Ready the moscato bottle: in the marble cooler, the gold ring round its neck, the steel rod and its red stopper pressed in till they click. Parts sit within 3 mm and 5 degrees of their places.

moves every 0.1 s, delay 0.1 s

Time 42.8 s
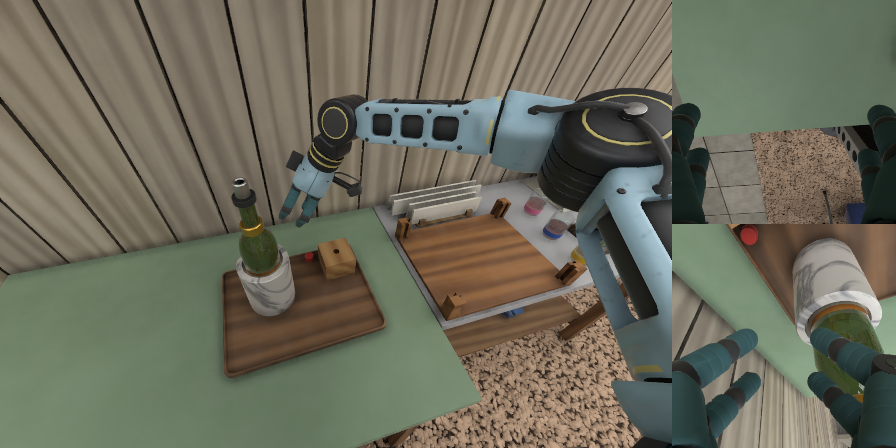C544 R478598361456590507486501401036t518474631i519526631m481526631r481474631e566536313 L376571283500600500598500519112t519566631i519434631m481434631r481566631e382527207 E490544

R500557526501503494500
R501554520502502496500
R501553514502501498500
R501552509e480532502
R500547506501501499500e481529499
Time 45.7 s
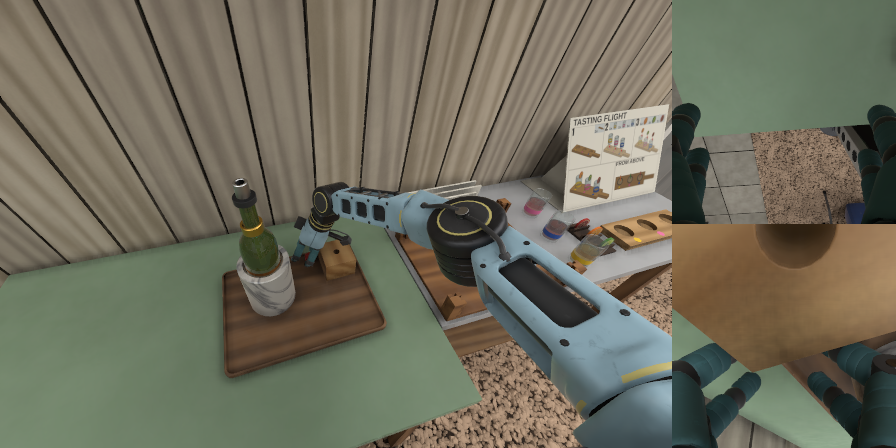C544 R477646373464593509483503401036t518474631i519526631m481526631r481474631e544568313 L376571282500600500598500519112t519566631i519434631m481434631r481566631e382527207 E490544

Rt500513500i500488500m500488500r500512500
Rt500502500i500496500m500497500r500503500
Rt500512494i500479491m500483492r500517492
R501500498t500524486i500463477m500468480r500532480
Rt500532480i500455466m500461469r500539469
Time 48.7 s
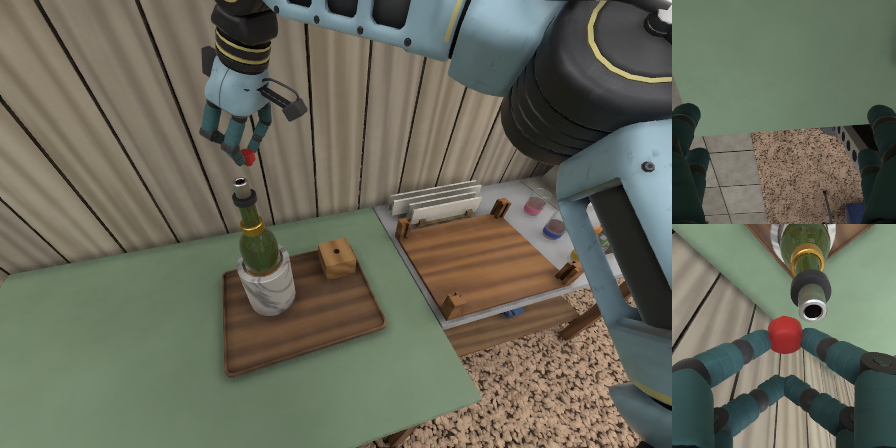C544 R460554351467593518462504408017t518485630i519518631m481505626r481495626e544517302 L376571283500600500598500519112t519566631i519434631m481434631r481566631e382527207 E490544

hold
R500501497
hold
hold
hold
hold
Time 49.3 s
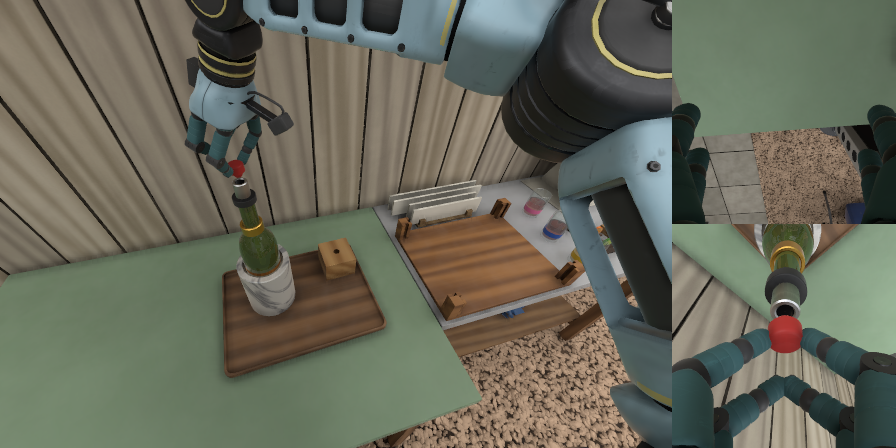C544 R457556346467593518458503409017t519485630i519518631m481505626r481495626e543515301 L376571283500600500598500519112t519566631i519434631m481434631r481566631e382527207 E490544

R502503501496500503500
R502507502493500505500
R502510502
R502511500497500503500
R502510499
R501510499t500530484i500453463
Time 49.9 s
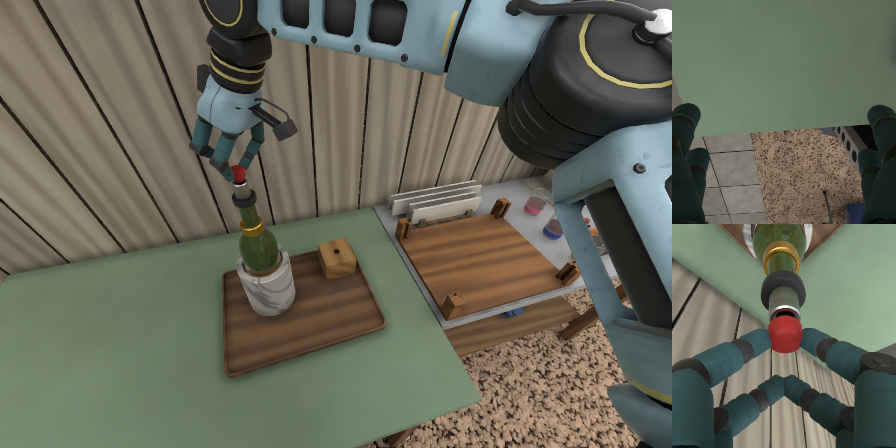C544 R457559346463592513458496409017t519485630i519518631m481505626r481495626e545518303 L376571283500600500598500519112t519566631i519434631m481434631r481566631e382527207 E490544

R501510501
R500511501
R500511501
hold
Rt500531481i500454465
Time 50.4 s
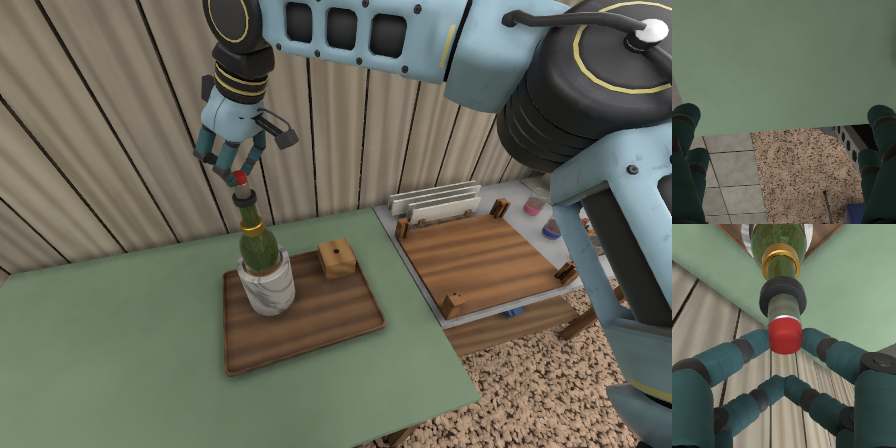C544 R457562347462592513458496409017t519485630i519517631m481505626r481495626e545520305 L376571283500600500598500519112t519566631i519434631m481434631r481566631e382527208 E490544

hold
hold
hold
R500505500
R501502500
R501499499
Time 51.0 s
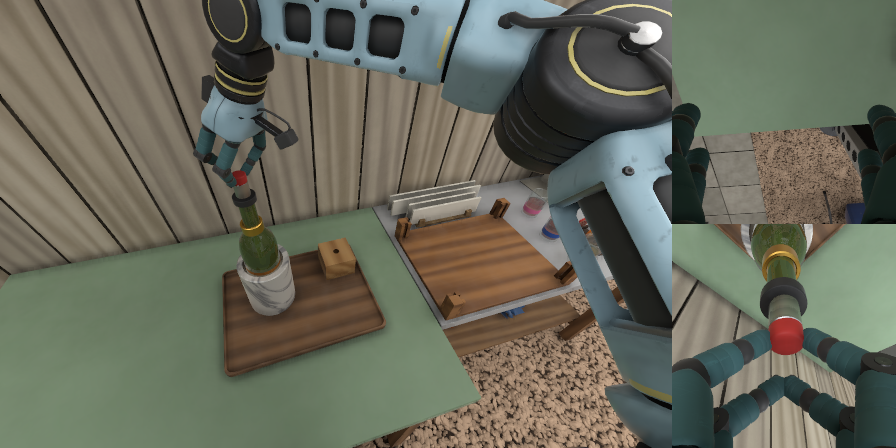C544 R457562347463592512458495409016t518486629i519518631m481505626r481495626e545520305 L376571283500600500598500519112t519566631i519434631m481434631r481566631e382527208 E490544

R502497498
R502497498
R502497498
hold
hold
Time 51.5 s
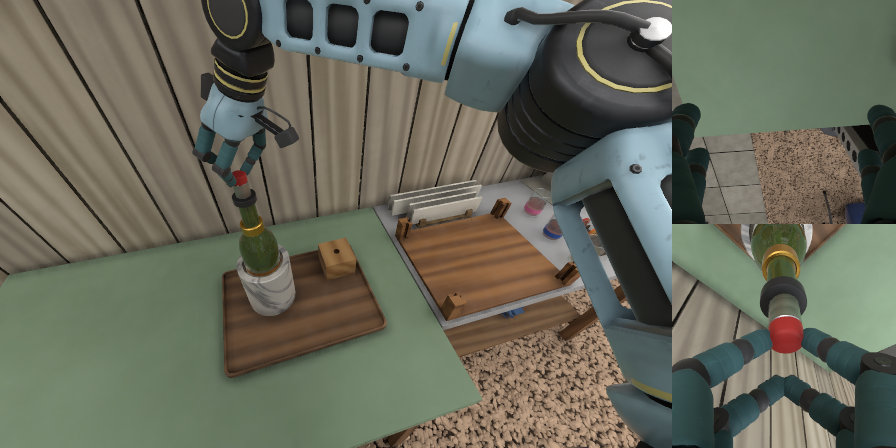C544 R457561346463592512458495409017t519486629i519518631m481505626r481495626e546519304 L376571283500600500598500519112t519566631i519434631m481434631r481566631e382527207 E490544

Rt500516493i500472487m500483490r500517490
Rt499500500i500501500m500499500r500499500
Rt500498500i500502500m500502500r500498500
Rt500497500i500504500m500504500r500496500
Rt500494500i500505499m500510501r500491501
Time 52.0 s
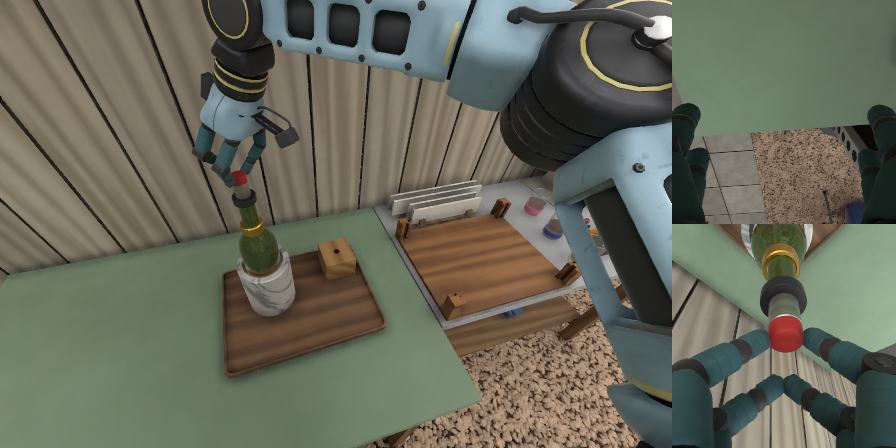C544 R457561346462592513458495409020t518484630i519520632m481506627r481493627e546519304 L376571282500600500598500519112t519566631i519434631m481434631r481566631e382527207 E490544

Rt500492501m500513503r500488503
R501500499t500495501i500502500m500512504r500488504
Rm500509503r500491503e496498498
R504493498t500497500i500502500m500509501r500491501
R508480495m500507501r500493501
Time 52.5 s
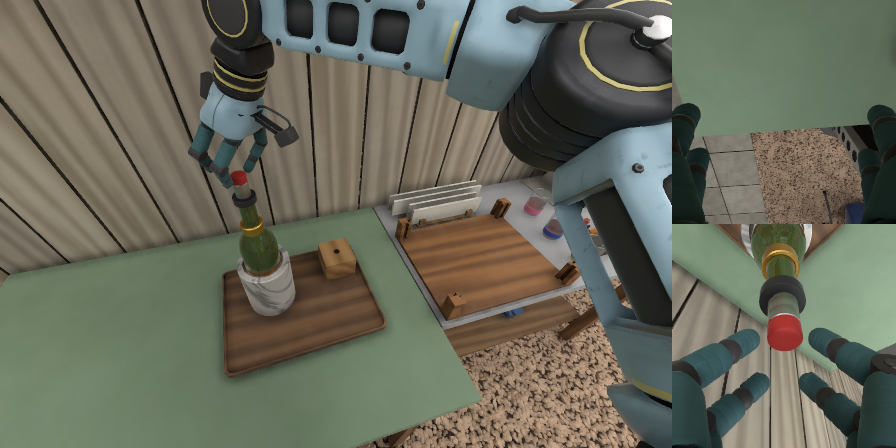C544 R457561346463592513458496409033t519476631i519525631m481519630r481481630e546519304 L376571283500600500598500519112t519566631i519434631m481434631r481566631e382527207 E490544

R518472492
R532472489
R548480488e544487494
R562488487e558490492
R569495487e564494490
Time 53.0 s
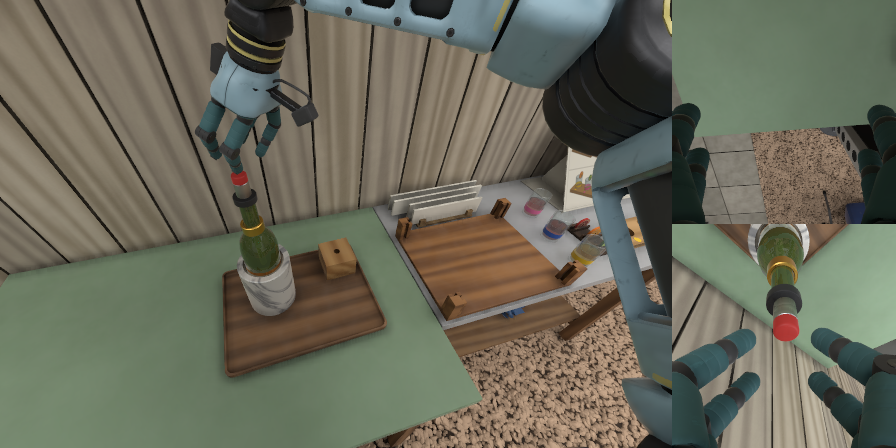C544 R464553344462592513458496409037t518473631i519527631m481527631r481473631e555514302 L376571283500600500598500519112t519566631i519434631m481434631r481566631e383527207 E490544

R571499487e565501488
R564500488e556505487
R552500490e544507488
R535500493
R519501496
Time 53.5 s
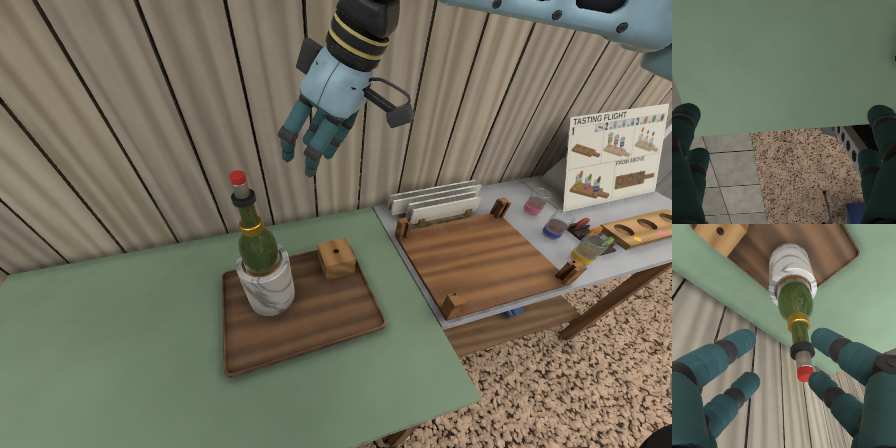C544 R492550339462591514458496409037t518473631i519527631m481527631r481473631e580514297 L376571283500600500598500519112t519566631i519434631m481434631r481566631e382527207 E490544

R508501498
hold
hold
hold
hold
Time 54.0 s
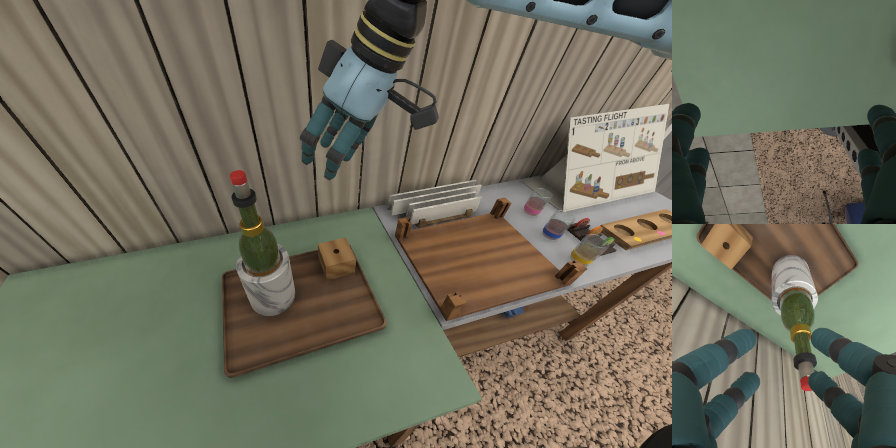C544 R497551338463592513458496409037t518473631i519527631m481527631r481473631e584515296 L376571283500600500598500519112t519566631i519434631m481434631r481566631e382527207 E490544

hold
hold
R502500499
hold
hold
